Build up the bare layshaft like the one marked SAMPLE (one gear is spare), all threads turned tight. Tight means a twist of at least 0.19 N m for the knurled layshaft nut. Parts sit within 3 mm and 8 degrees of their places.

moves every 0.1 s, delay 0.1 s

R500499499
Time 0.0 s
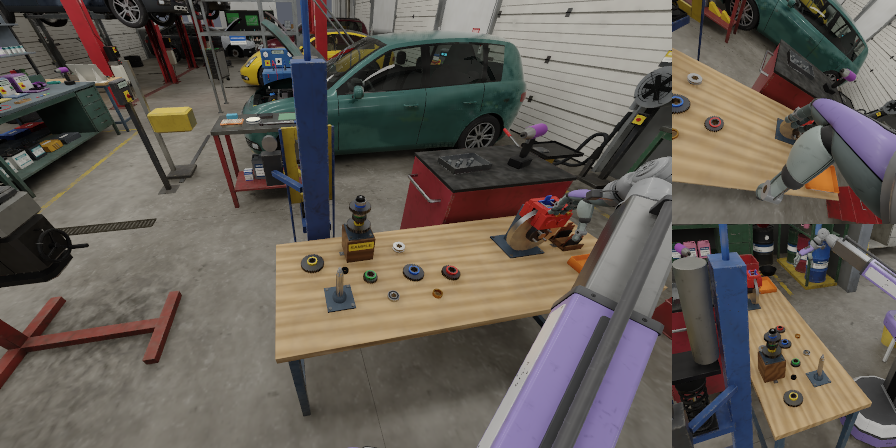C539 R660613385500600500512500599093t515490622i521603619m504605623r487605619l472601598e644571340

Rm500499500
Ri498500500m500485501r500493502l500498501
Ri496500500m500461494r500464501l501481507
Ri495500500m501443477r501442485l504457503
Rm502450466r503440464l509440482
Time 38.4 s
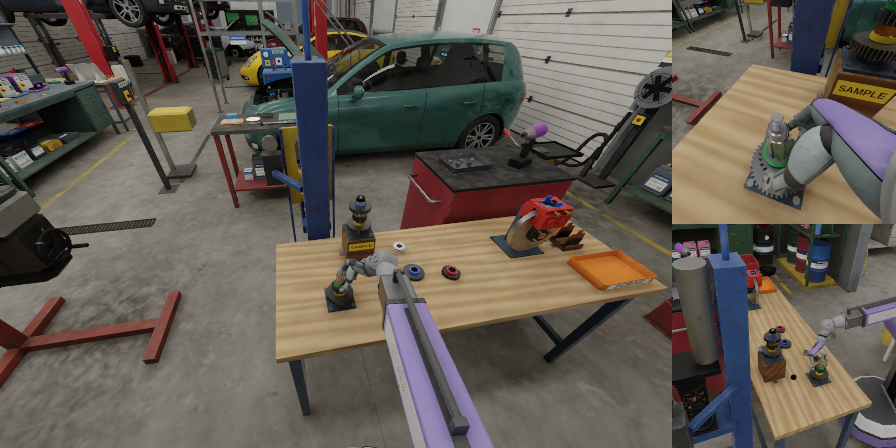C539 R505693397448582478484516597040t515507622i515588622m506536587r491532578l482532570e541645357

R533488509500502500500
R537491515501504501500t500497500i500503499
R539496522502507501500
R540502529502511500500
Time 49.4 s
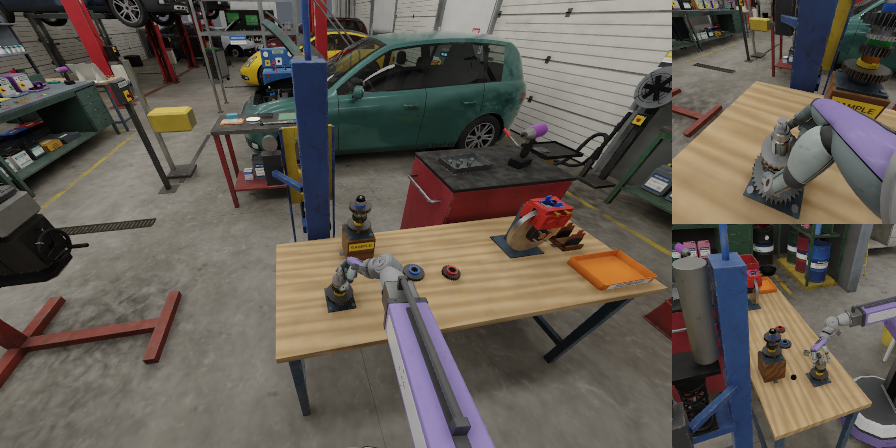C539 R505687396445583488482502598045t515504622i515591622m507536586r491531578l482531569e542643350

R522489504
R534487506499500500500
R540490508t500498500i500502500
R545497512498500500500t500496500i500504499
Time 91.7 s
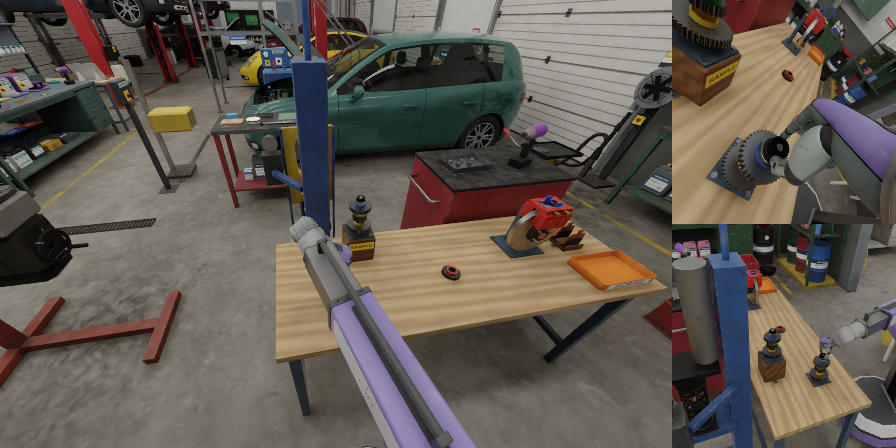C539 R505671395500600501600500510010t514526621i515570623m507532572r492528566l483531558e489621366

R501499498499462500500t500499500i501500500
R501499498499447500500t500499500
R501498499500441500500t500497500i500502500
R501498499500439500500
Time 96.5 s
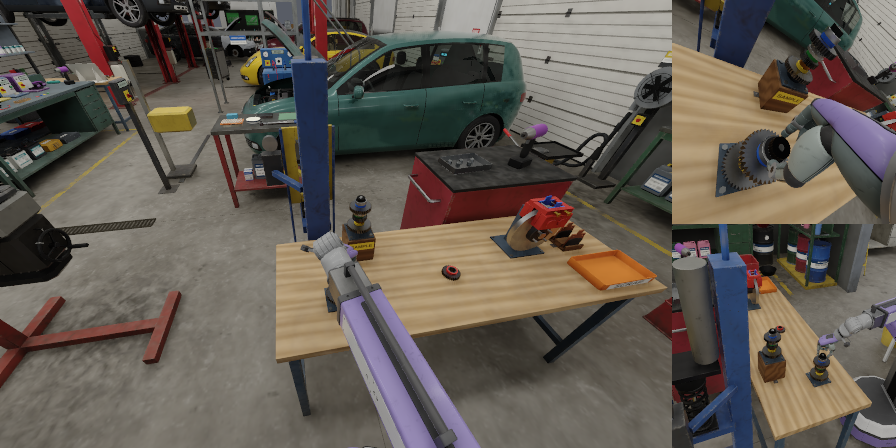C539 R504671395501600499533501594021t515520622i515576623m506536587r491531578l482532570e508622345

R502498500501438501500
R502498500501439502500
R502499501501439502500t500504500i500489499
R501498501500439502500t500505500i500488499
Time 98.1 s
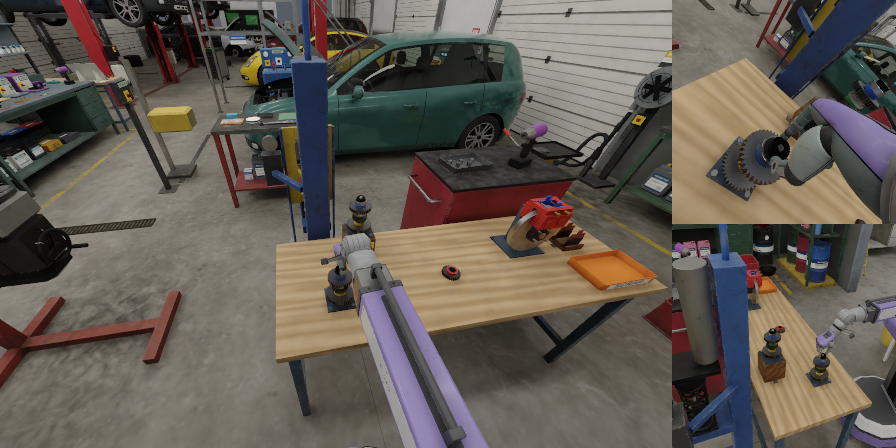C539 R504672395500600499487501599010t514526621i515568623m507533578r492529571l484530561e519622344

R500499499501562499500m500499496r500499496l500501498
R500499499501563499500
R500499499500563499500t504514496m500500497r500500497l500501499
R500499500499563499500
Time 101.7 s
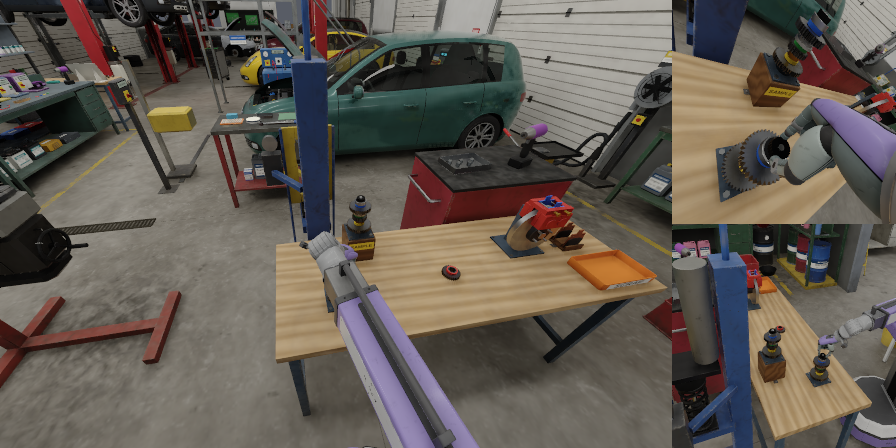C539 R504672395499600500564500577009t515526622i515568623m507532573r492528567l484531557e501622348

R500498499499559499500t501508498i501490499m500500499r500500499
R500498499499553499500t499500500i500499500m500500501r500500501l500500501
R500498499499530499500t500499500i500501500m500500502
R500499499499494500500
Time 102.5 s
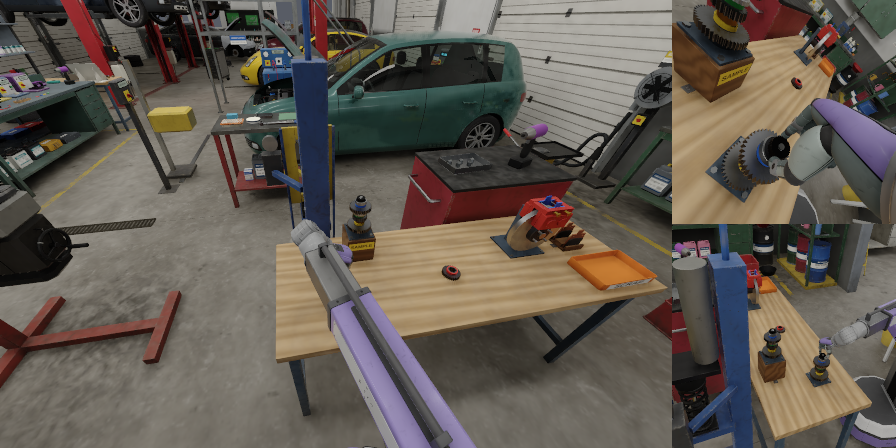C539 R504672395500600500592500540013t515524622i515572623m507532573r492528567l483531557e492622358

R501498499501438500500m500501506r500501506l499501509
R501499499501439501500i500501500r499502508l499501507
R501499499501439501500m499501503r499502506l499501507
R501499500501439501500m499501503l500501506
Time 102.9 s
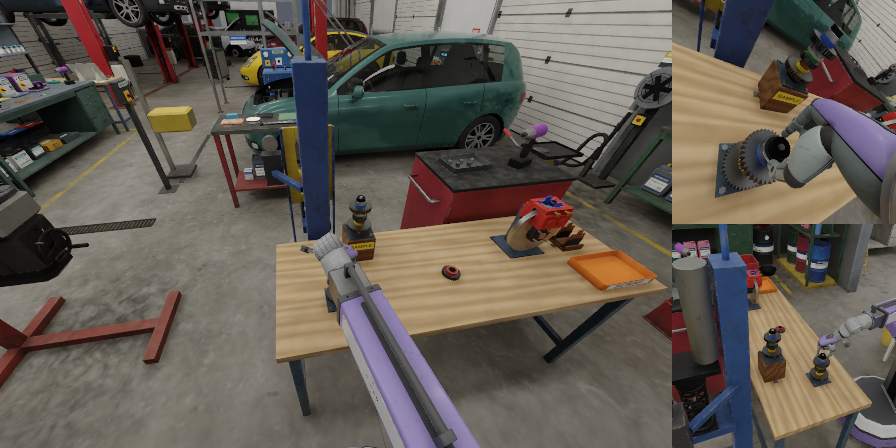C539 R504672395501600499533501595020t515520622i515576623m507533579r492529573l482531564e508622345

R502498500501439501500m500501503r500501502l500501505
R502498500501439501500m500501503l500501502
R502498501500438502500t500503500i500490499m500503505l500500502
R501498501500438502500t500505500i501488499
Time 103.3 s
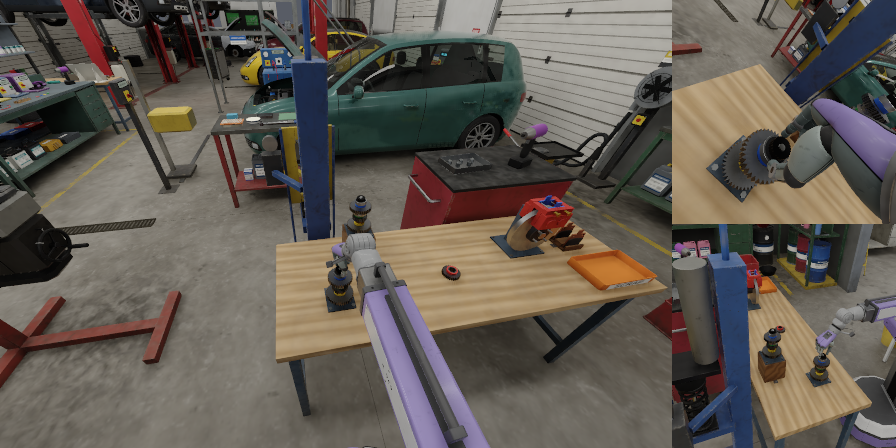C539 R504672395502600500454501589020t515520622i515575623m507534583r491531578l482532569e525622348

R501498501500441502500i501492499l500500501
R501499500500446502500t500504500i500501500m500500501
R502499500499460501500i500498500
R502499500499478501500t500509498i501490499m500498497r500499497l501500498
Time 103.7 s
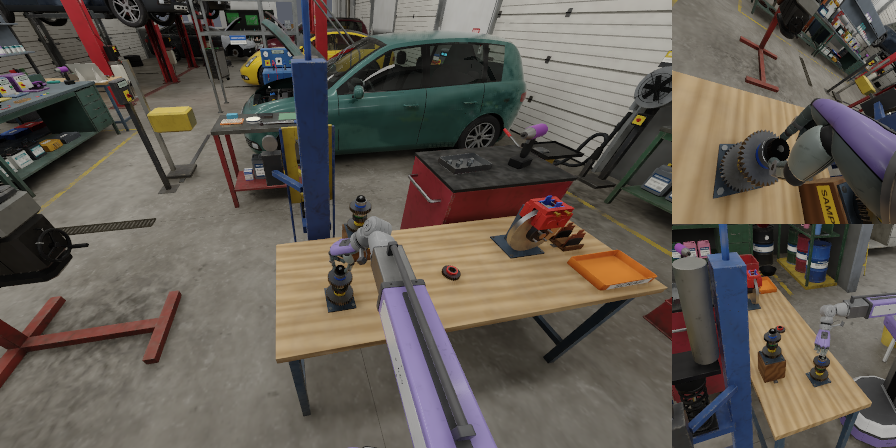C539 R504672395501600501405500531015t515523622i515569623m506537587r491531578l482532570e534622365

Rt501516495i503482496m500498496r500499496l502499496
Rt501517495i503481496m500498496r500499496
Rt501519494i503479495m500498496r500499496l502499496
R501498499500503500500i503480495m500498496r500499496l501499496
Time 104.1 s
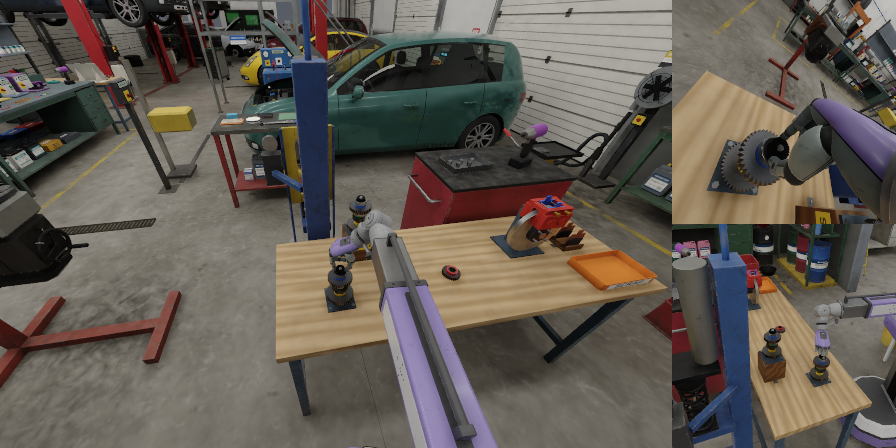C539 R504672395500600500401500512011t515525622i515567623m506535583r491530575l483531566e535622370

R501498499500519500500m500499496r500499496l501499496
R501499499500537500500m500499496r500499496l501500496
R501499499500551500500m500499496r500499496
R501499499501558500500m500499496r500499496l500500498
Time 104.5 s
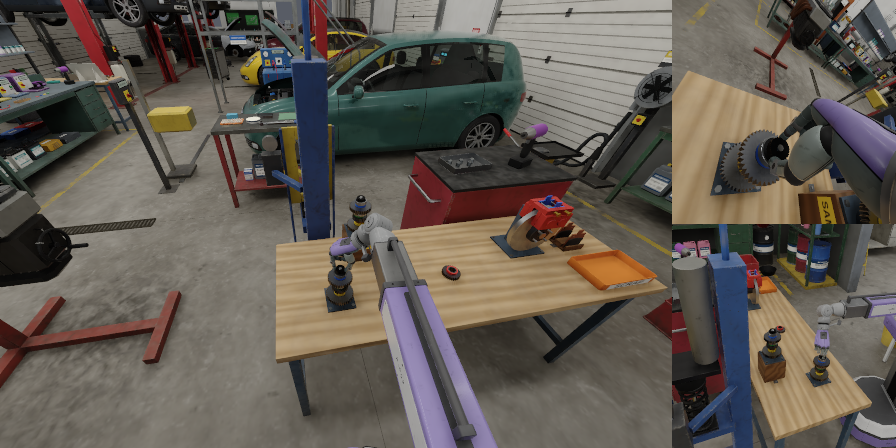C539 R504672395500600499406500534010t514525622i516567623m507533578r492529571l484530561e534622364

R501499499501561500500t504519494m500499496r500499496l500500498
R501499498501561499500
R501499498501561499500m500500497r500500496l500501499
R500499498501562499500
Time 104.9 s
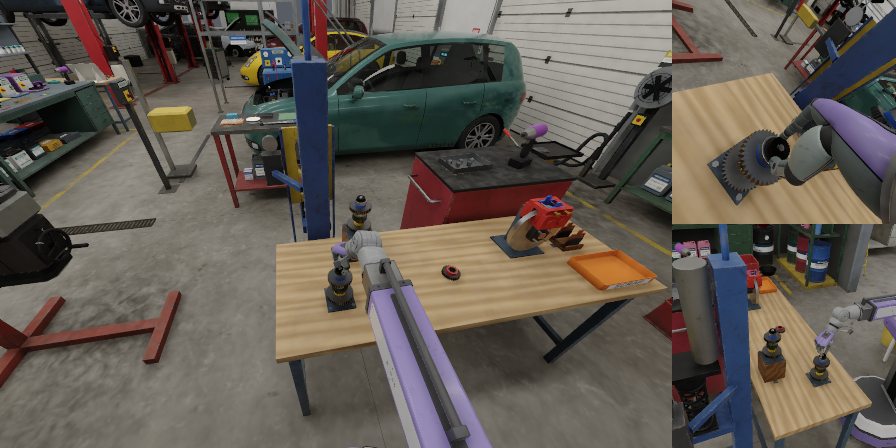C539 R504672395500600499458501591010t514526622i516568623m507532574r492528567l483530558e525622348

R500499499501562499500
R500499499501562499500t504517495i502479495m500501498r500501497l501500500
R500499499501562499500
R500499499500562499500
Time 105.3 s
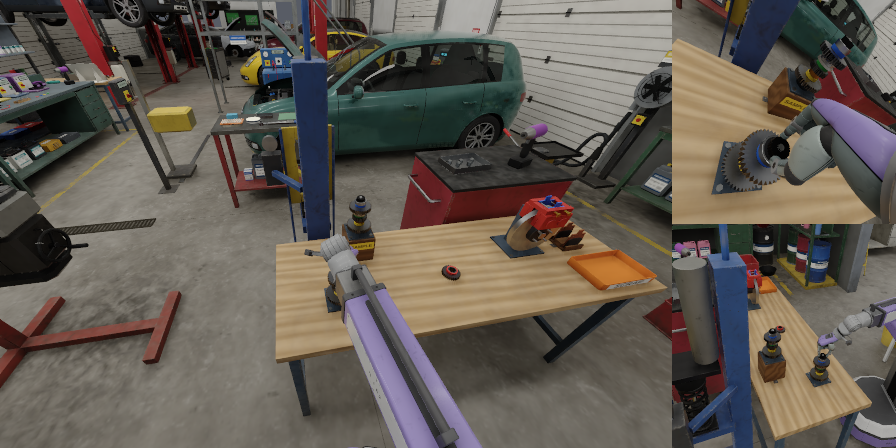C539 R504672395499600500537501593010t514526622i516568623m507532572r492528565l483531557e507622345

R500499499500562499500
R500499499499561499500t502513497i502484497r500500499
R500498499499556499500t500504499i500495499
R500498500499545499500t499499500i501500500r499500500
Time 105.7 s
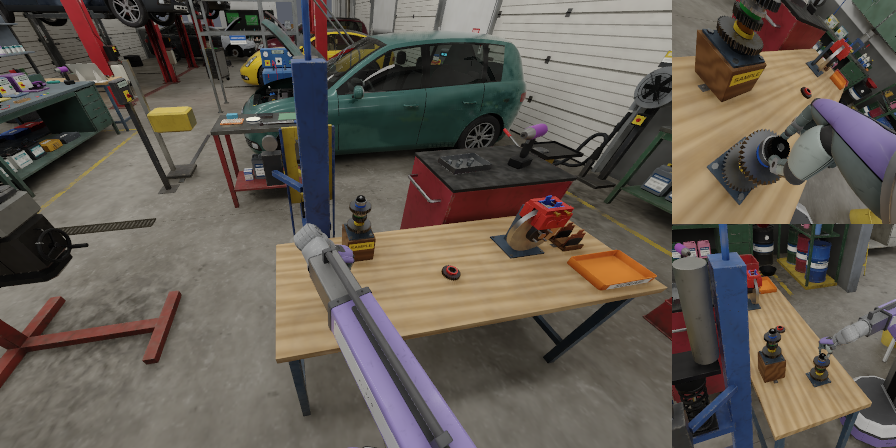C539 R504672395500600501593500535010t516526622i515569623m507533570r492529564l483531556e491622359

R500499500499511500500i501500500r499500500
R501499499499477500500t500499500i500499500r500500499
R501498498499452500500t501499500i499500500r500500499
R501498498500443500500t501497500i500502500
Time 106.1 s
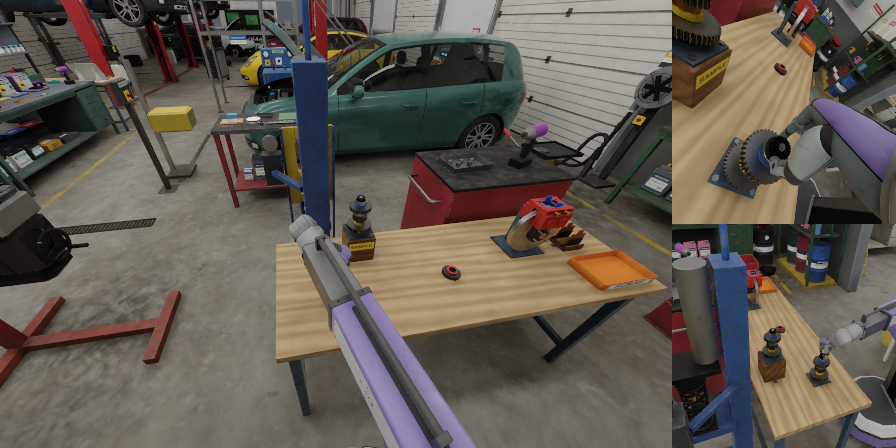C539 R504672395500600500599500515012t515525622i515571623m507533570r492529565l483531556e489622365

R501498499500439500500t500495500i500504500m500500505r500500503l500500503
R501499499501438500500m500501506r500501507l499500508
R501499499501438500500m500502511r499501505l499500506
R501499499501439501500m500502507r499500503l499501509
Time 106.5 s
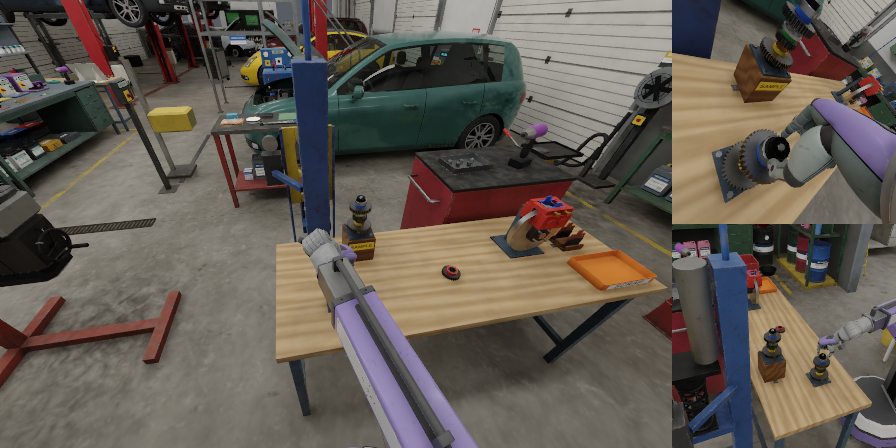C539 R504672395500600499568501574017t515522622i515574623m507533573r492529567l483531558e501622348

R501498499501439501500m500503505r499501503l500501506
R502498500501438501500i500499500m500501503r500501503l500501506
R502498500501438501500m499501503r500501503
R502498501501439501500t500502500i500495500m499501505r500501504l501501503
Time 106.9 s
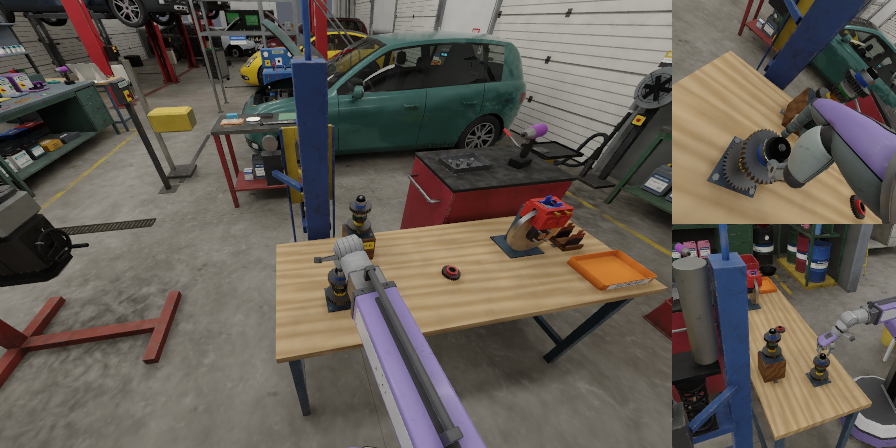C539 R504672395501600499482501598021t515520622i515576623m507536582r491530574l482531568e519622344

R501499500500439502500t500505500i500492500
R501499500500439502500i500491499
R501498500500443502500t500504500i501492499
R502498500500455501500t500499500i501498500
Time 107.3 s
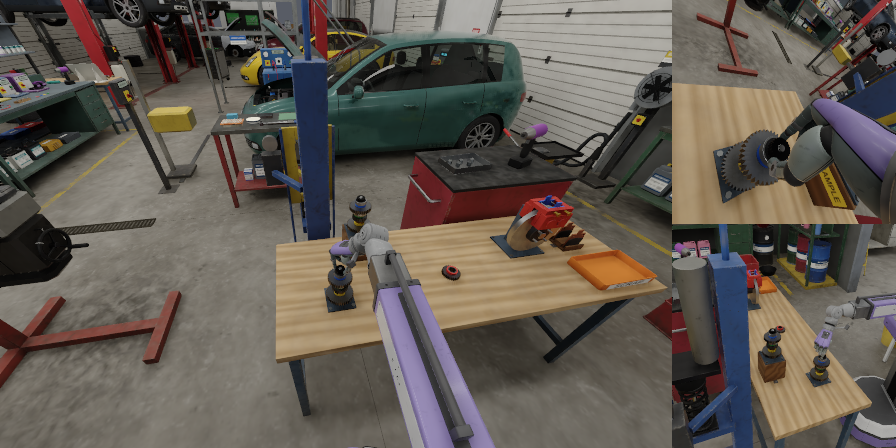C539 R504672395501600500416501555015t515524622i515569623m506537587r491531578l482532570e532622358

R502499500499488501500t500507498i501493499m500499498r500500498l500500499
R501499499499523501500t501514496i502486497m501498496r500499496l501500497
R501499498499548500500t501512497m501498496r500499496l502499496
R501499499500558500500t502513497i502485497m500498496r500499496l502500496
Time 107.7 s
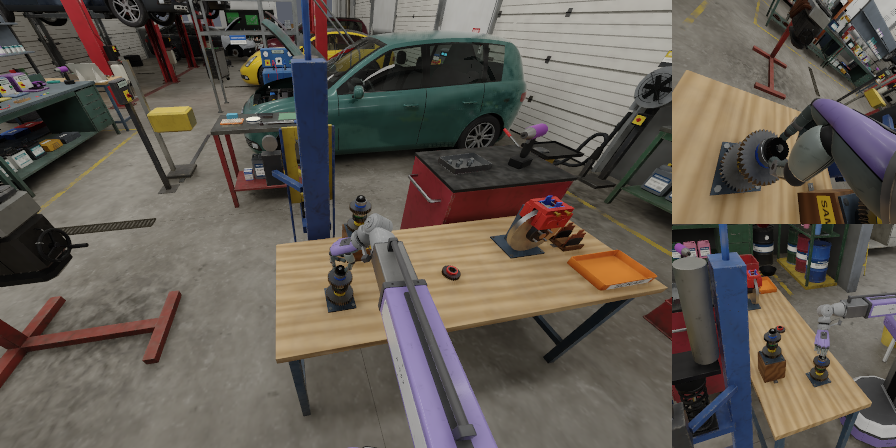C539 R504672395500600500406500535012t515525621i515567623m506536585r492531577l482532569e534622364

R501499499500561500500t504515496i502483497m500498496r500499496l502500496
R501499498501562500500t504516495i502481496m500498496r500499496l501499496
R501499498501562500500m500499496r500499496l501499496
R500499499501562499500m500499496r500499496l501499496
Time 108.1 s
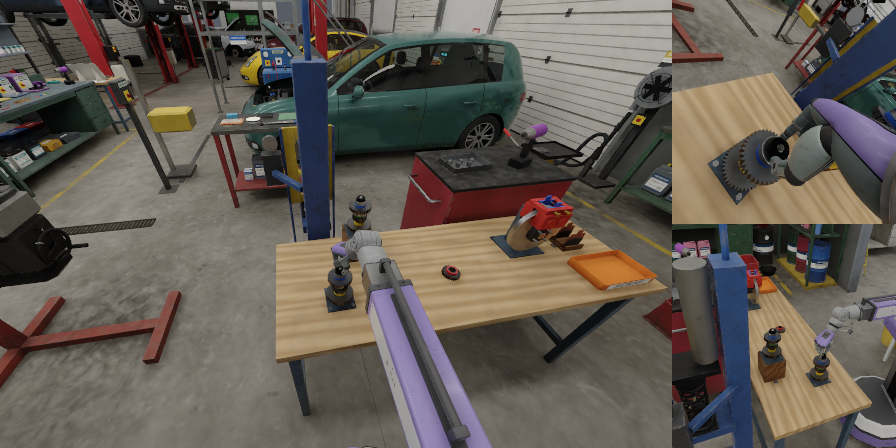C539 R504672395500600499458501591010t514526621i515568623m507533580r492530572l483531563e525622348

R500499499501562499500m500499496r500499496
R500499499501562499500m500499496r500499496l500500498
R500499499501562499500m500499496r500499496l500501498
R500499499500562499500
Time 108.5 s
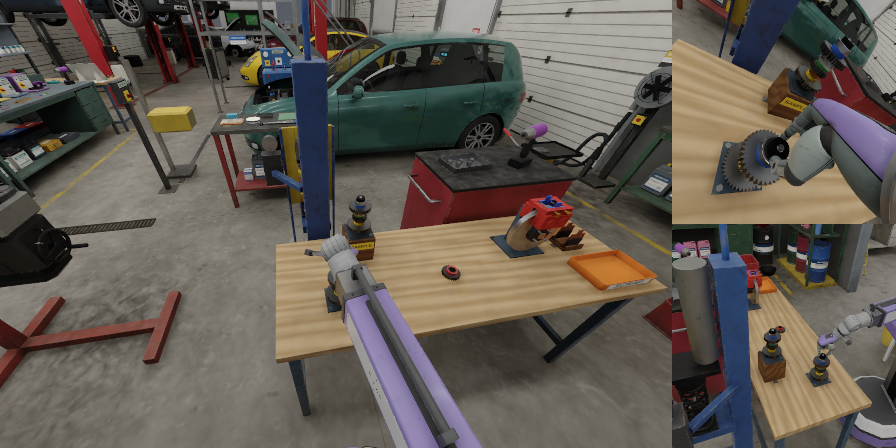C539 R504672395499600499528501596009t514526621i515568623m507532576r492529569l484530559e507622345

R500499499500562499500m500500497r500500497l500501499
R500499499499561499500t503511497i502485497
R499499499499557499500t501504499i501495499m500500501r500501500
R499498499499545499500t499500500i500501500r500500501l500499501
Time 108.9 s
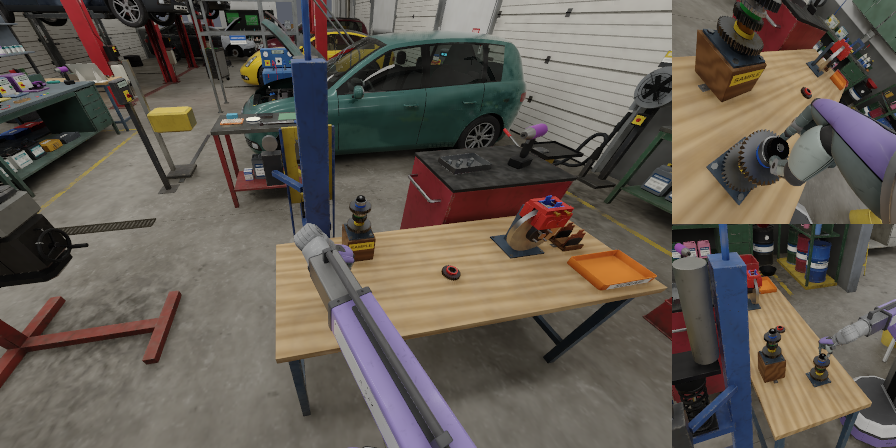C539 R505672395500600501593500536009t515526621i515568623m507532572r492528565l483531557e491622359

R500498499499512500500t500499500
R501499499499477500500t500498500i500499500
R501499499500452500500t500498500i500499500
R500499499500442500500t500497500i500501500
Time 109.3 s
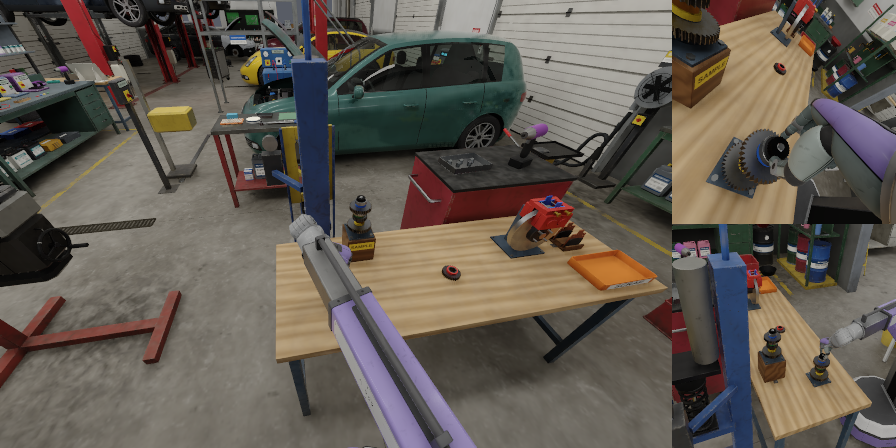C539 R505672395500600500599500514012t515525621i515571623m507532574r492528567l483530558e489622365

R500499499500439500500t500495500i500505500m500501503r500500503l500500502
R501499499501438500500m500502507r499501506l500501508
R501499499501439501500t500498501i500503500m500501505l500501507
R502498499501439501500m500501503r499502505l500501506
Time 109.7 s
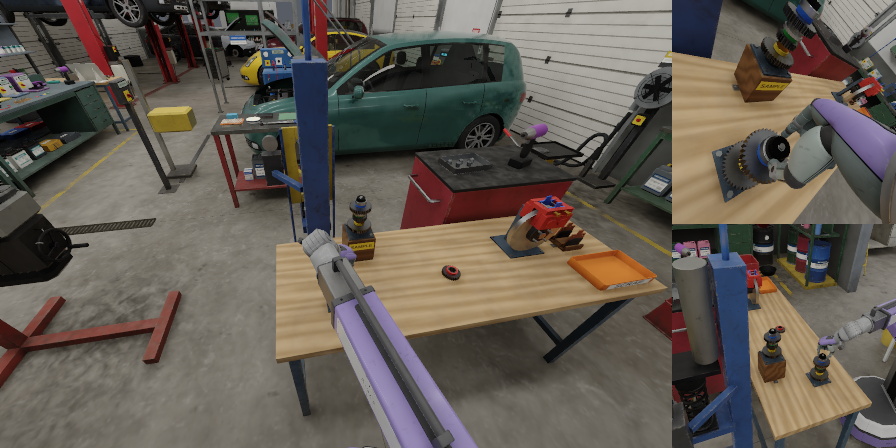C539 R504672395501600499559501580019t515520621i515575623m507533577r492528570l483530560e501622348

R502498500501439501500i500499500m500501503r500502505
R502498500501439501500r500501503
R501499500501439502500m500501503r500501503l500501502
R501499501501439502500t500502500i500494500m499502506l499501505
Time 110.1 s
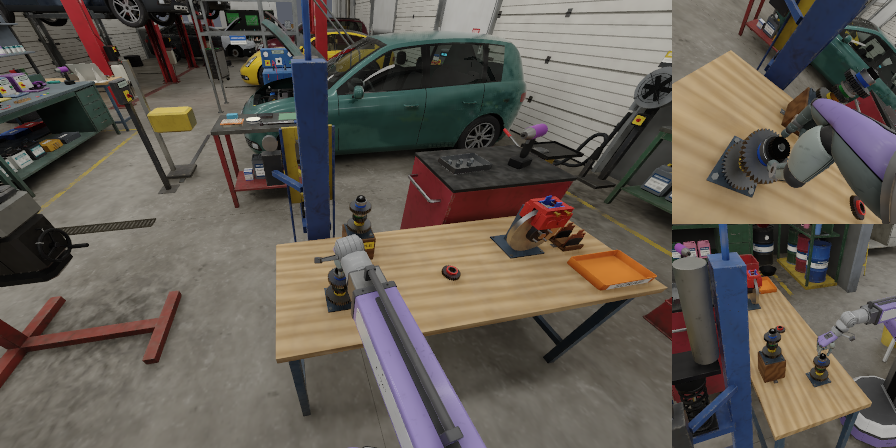C539 R504672395501600499492501600020t515520622i515576623m507534581r491530576l483531566e519622345

R501498501500439502500t500505500i500491500
R501498501500439501500t500505500i500491500
R501498500500444501500t500505500i500497500m500501501
R502499500500452502500t501503499i501495499
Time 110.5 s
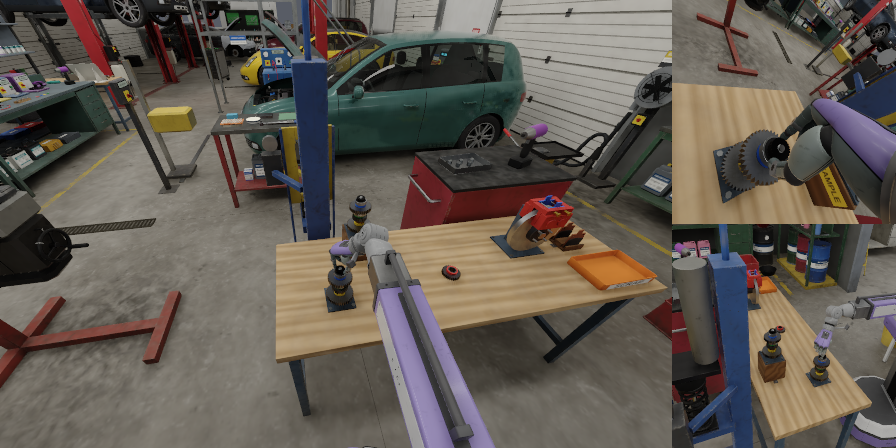C539 R504672395501600500416501555014t515523622i515569623m506536587r491531579l482532570e532622358

R502498500499470502500t501509497i502489498m500499497r500499497l501500498
R501499500499486501500t501516495i503481496m500498496r500499496l502499496
Rt500518494i503479495m500498496r500499496
R501498499m500498496r500499496l502500496
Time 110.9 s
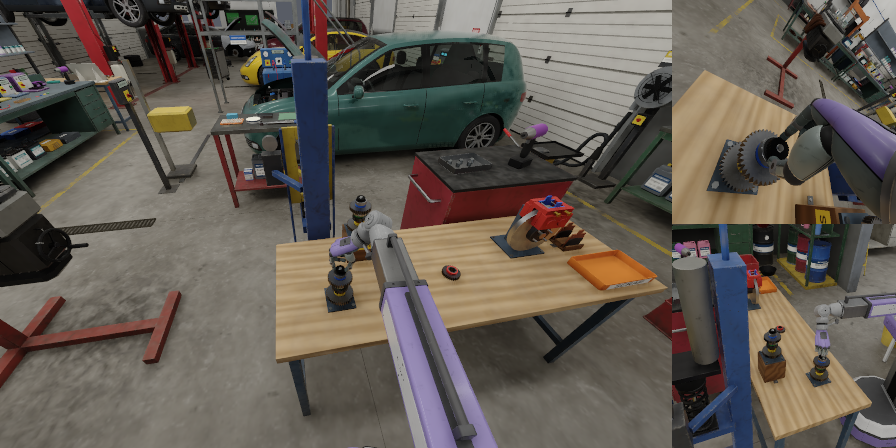C539 R504672395500600501401500513012t516525622i515568623m506535585r491531577l482532568e535622370

Rm500498496r500499496l502500496
Rt500517495m501499496r500499496l501499496
Rt501522492i504475493m501499496r500499496l501499496
R501498499500502500500t503537483i507460484m500499496r500499496
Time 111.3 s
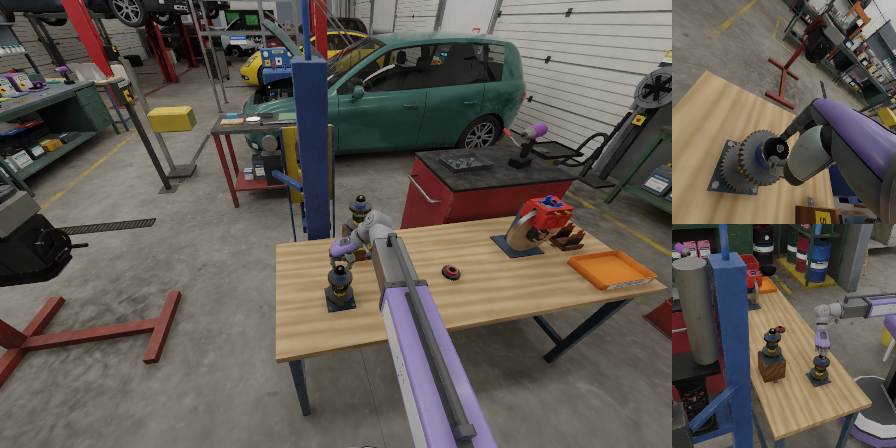C539 R504672395500600500401500512011t516525622i515567623m506533580r492529573l484531563e535622370

R501499499500504500500t505546473i510450473m500499496r500499496l500500498
R501498499500508500500t505546473i510450472m500499496r500499496l500500498
R501498499500512500500t506547472i510449471m500499496r500500496
R501499499500521500500i511448471m500500496r500500496l500501498
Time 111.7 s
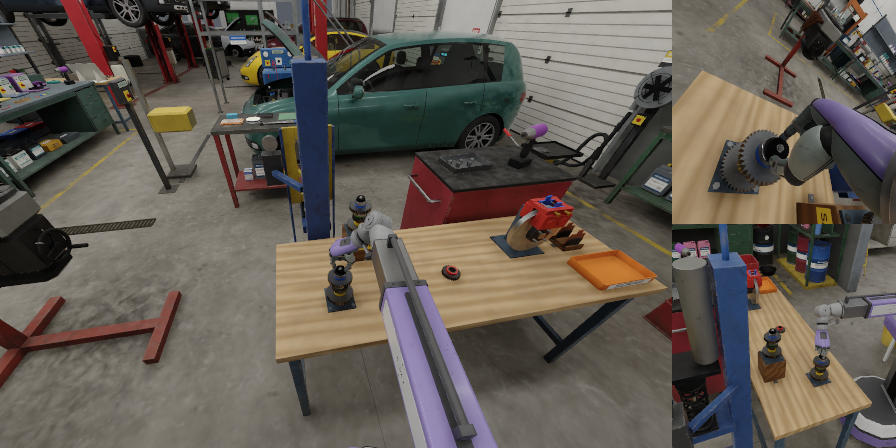C539 R504672395500600500402500518008t515526621i516567623m507532575r492528568l483530559e535622369

R501499500500530500500
R501499500500535500500
R500499500501536500500t510545473i511447470m500500498r500501497
R501499500501537499500
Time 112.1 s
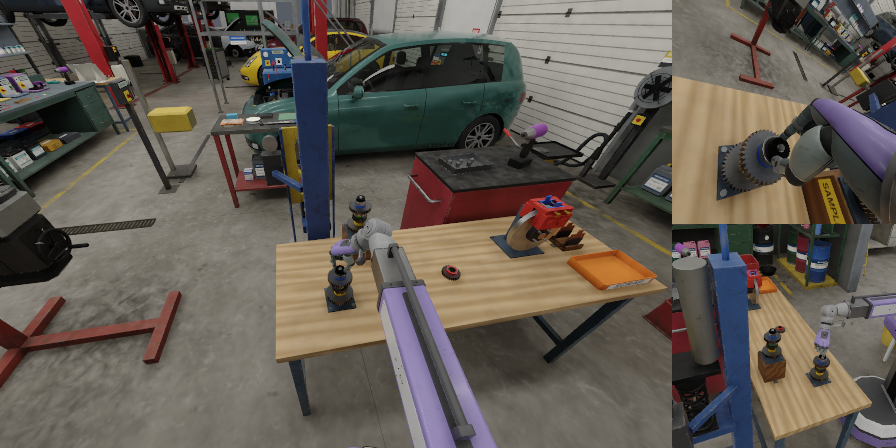C539 R504672395500600499414500550008t512527621i516567623m507532571r492528565l483531557e533622360

R501499500501536499500
R501498500500530500500
R501498500500524500500
R501499500500520500500
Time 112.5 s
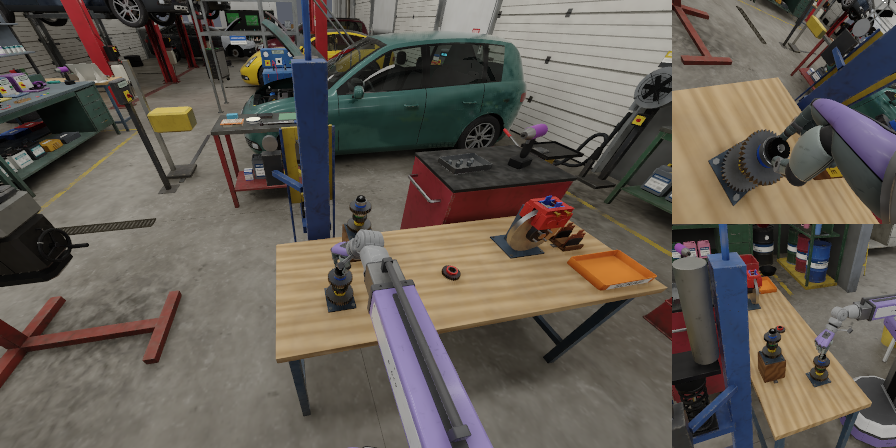C539 R504672395500600500445500584008t510527621i516567623m507532570r492529564l483531556e528622349

R501499500501519500500t514545472
R502498500500520500500
R502498500500519499500
R502498500500515499500t517545472
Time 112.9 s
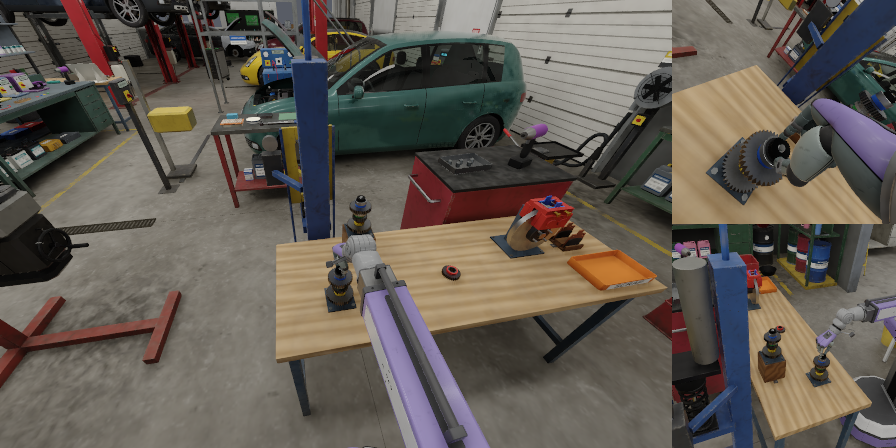C539 R504672395499600500469499595007t508528621i517567623m507532570r492529564l483531556e523623345

R501498500500511499500
R501499499500499500500
Rt519545472i510448471
hold
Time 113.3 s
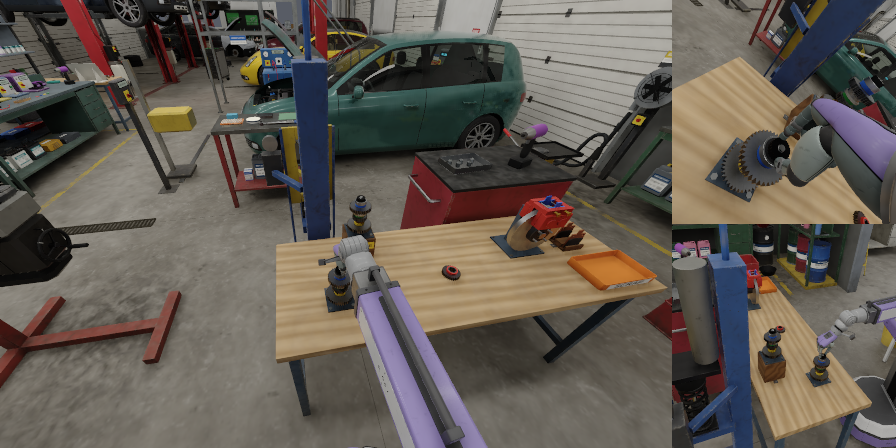C539 R504672395500600501483499599007t507528621i517567623m507532570r492529564l483531556e520623344

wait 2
Rt516539480i507455479
R501498499t507516495i502482496r500500499
R501497499t500499500i500501500r500500499l500500499
R501495499r499500500l499500500
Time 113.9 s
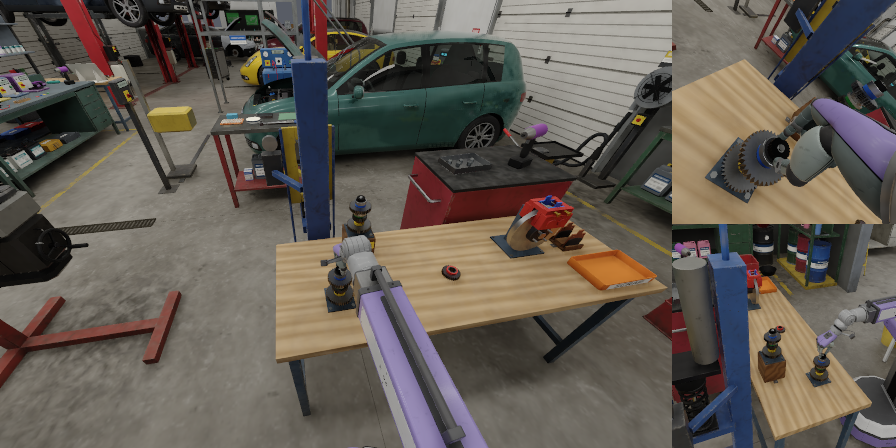C539 R504672395500600501478499598008t509527621i518568623m507532570r492529564l483531556e521622344

R501490499i499501500r499500500l500500501
R501483499t501500500r500500501l500500501
R501473499t501498500i500502500m500500501l501500501
R501464499t503493500i499507500m500500504r500500505l500501504
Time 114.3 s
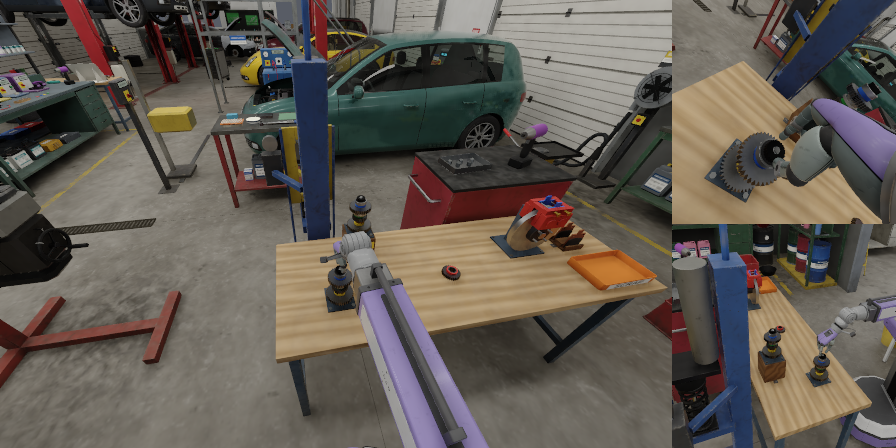C539 R504667395500600501479499598010t509526621i517569623m507532570r492529565l482531557e521620344

R501458499t504492501i499510500m500501511r500499506l500500506
R501457500t504491501i499511500m499503513r500502508l500500510
R501458500t503491500i499511499m499503509r499502508l500501507
R501460500t502490500i499511499m499503506r499502505
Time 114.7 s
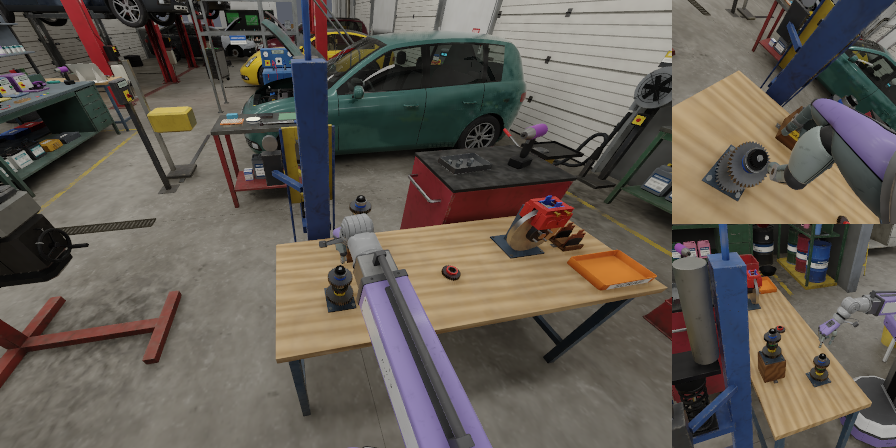C539 R504652395500600501479499598026t513517622i516581623m506534582r492529573l482531565e520608344

R501466499t501490500i500511498m500501503r500501503l500501502
R501475499i500506499m500501503r500501502l500500504
R501486499
Ri500499500l500500502
